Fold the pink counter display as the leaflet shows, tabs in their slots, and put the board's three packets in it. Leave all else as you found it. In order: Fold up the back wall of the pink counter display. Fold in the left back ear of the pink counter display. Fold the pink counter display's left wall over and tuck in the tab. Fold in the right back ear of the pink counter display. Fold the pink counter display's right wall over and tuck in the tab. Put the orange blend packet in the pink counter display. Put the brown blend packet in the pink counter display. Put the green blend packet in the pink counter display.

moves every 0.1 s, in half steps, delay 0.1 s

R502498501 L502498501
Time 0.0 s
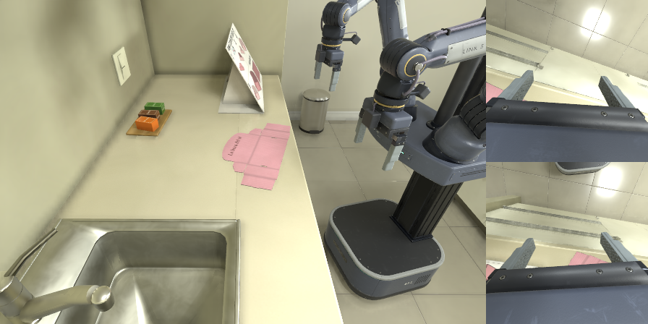C537 R574604503500600500524500403110e630525555 L578606394500600500524500403110e654530405

R502494501 L502494501
R502482501e498482499 L502482501e498484499
R502464501e498464499 L502464501e498464499
R502452501e498456499 L503450500e499454502
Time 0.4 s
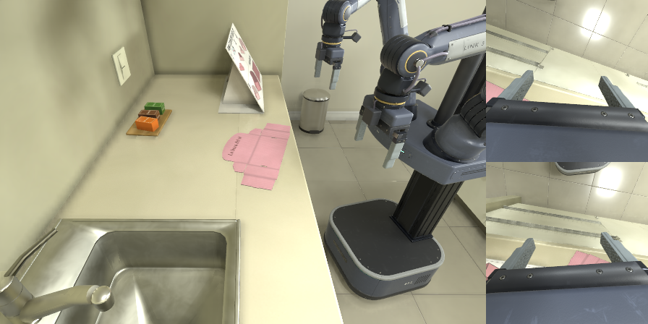C537 R574602503500600500524500403110e630523555 L578603394500600500524500403110e654529405

R502446501e500458500 L503446500e500456503
R503452500e500460500 L502452501e500460500
R503458500e498458499 L502456501e498460499
R502460501e498460499 L502460501e498460499
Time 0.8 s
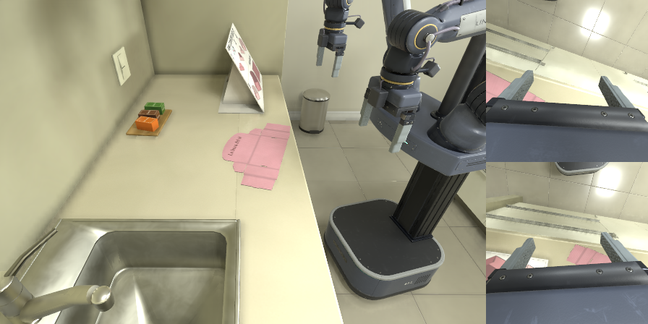C537 R574591503500600500524500403110e630514555 L578592394500600500524500403110e654519406

R502462501e497460500 L502462501e497460500
R503474502e496464499 L502474501e496464499
hold
hold
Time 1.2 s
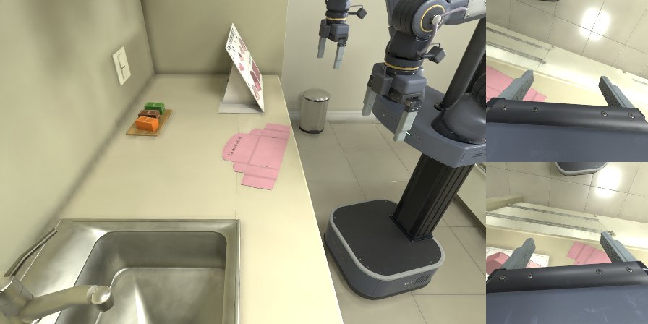C537 R574584503500600500524500403110e630505555 L578586394500600500524500403110e654510406

hold
hold
hold
R492492501492486501500 L501502498500504507500
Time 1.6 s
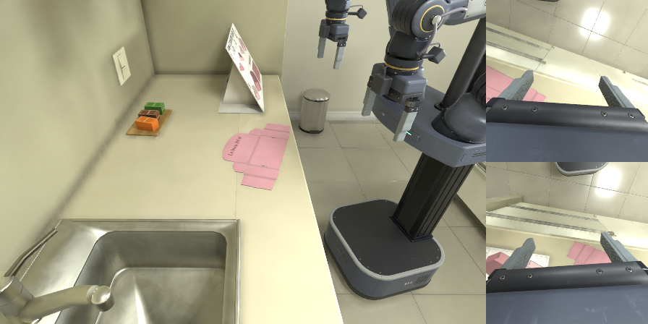C537 R574585504500600500524500403110e630505555 L578586394500600500524500403110e654510405

R482484502484472501500 L501508496501510513500
R479482502482468502500 L502508494500512514500
R479482502483468503500 L501508496499510516500
R479482502483468503500 L501508496500510517500
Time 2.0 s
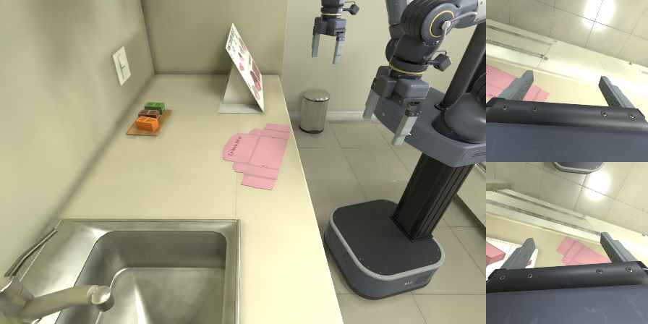C537 R570582504500599489542490410110e630505557 L578588393491600500517502401110e657509405

R482482502482466502500 L499508494501512516500
R482482502482466502500 L499508494500512514500
R479482502483468503500 L499506494499510516500
R481482503483468503500 L501506496499510516500
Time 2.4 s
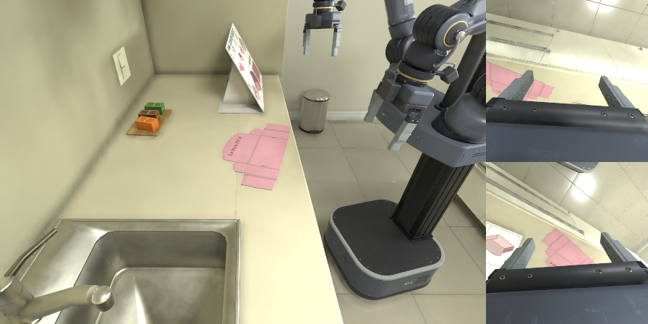C537 R565578504503597476564480425110e629506559 L577590392480598501508503400110e662508404

R482482502482468502500 L502508494501512516500
R482482502482468502500 L501508496501512516500
R481482503482468502500 L499508494500510514500
R482482505482468502500 L501506496500510514500
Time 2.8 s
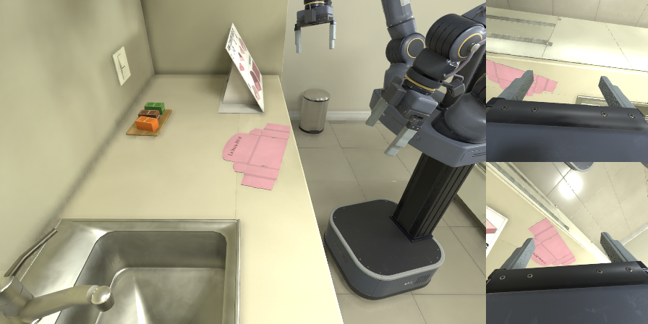C537 R560574504509593465580472447110e625508560 L577592390469595504499504400110e666507403

R483482503483468503500 L501506496501512516500
R483480503483466503500 L502508494500512517500
R483482503482468502500 L502508494499510516500
R482482505482468502500 L501506496500510514500
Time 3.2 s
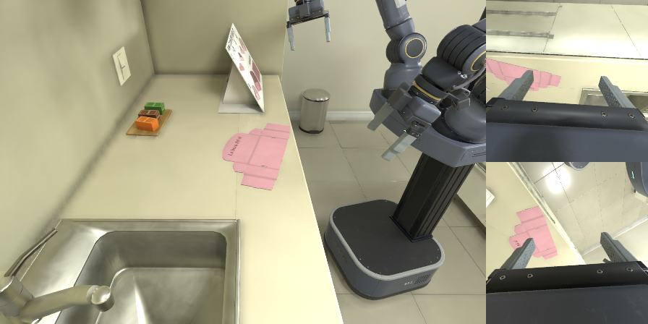C537 R556570505517588456591468472110e619511561 L577594389458591507490503401110e670507402

R482480505482468502500 L500506497500512514500
R482480505483468500500 L501506496500512514500
R482482505483468503500 L502508494501510516500
R484482506483468503500 L502508494500510517500
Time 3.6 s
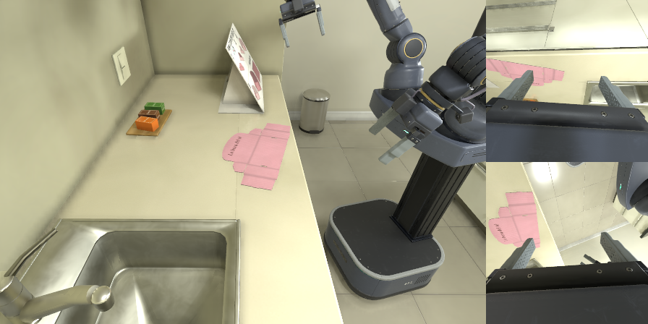C537 R552566506528582450594467500110e610517562 L576596388449586511482502402110e672507401

R487482505484470501500 L501506496500510514500
R490490503490482500500 L501502498499506509500
hold
R504498501
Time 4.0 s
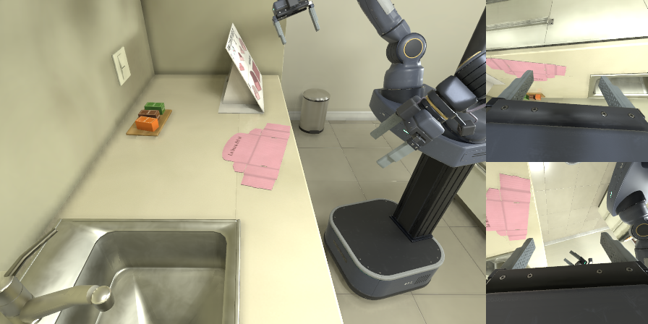C537 R548564507536578448593469519110e602523560 L576597387443581513476499403110e674508399

R504498501500500500500
hold
hold
R503498500
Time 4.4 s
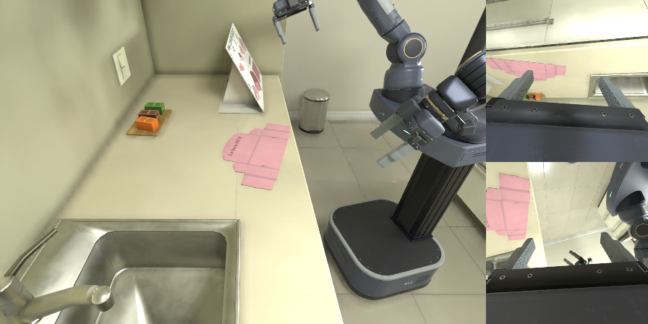C537 R549564507536577448593469519110e602523560 L576597387443581513476499403110e674508399

R504496501 L503498502502502501500
hold
L503498500500500500500
hold
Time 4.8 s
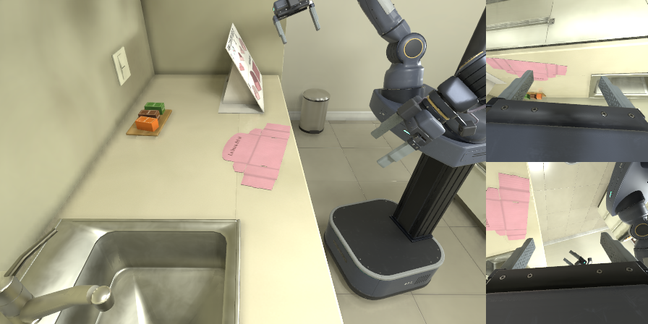C537 R549563507536578448593469519110e602523560 L576597387443581514476500403110e674508399

hold
B502502499
B507506497
B514513493
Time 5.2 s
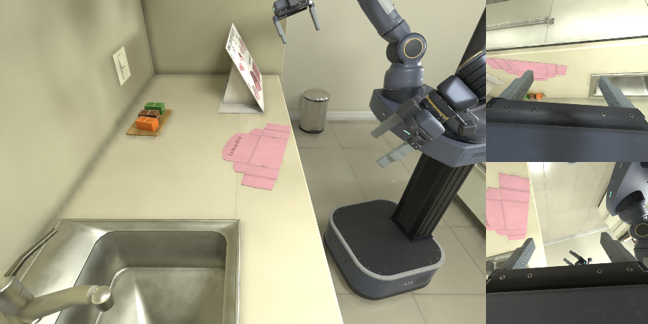C537 R549563507536577448593469519110e602523560 L576597387443581514475500403110e673508398

B522520489
B529526485
B536531482
B540534480
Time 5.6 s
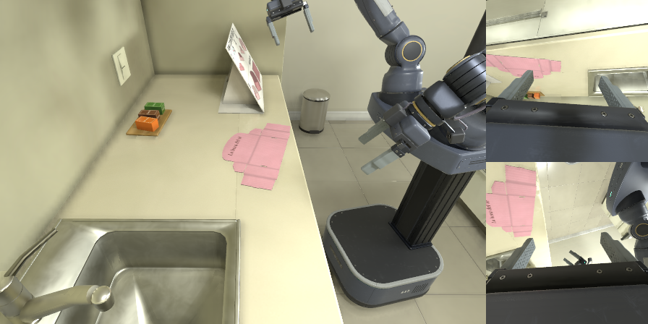C537 R541563500534577447594469515110e597523552 L563597379443581516472500404110e663508388

B545538478
B548542476
B550544475
B550544475
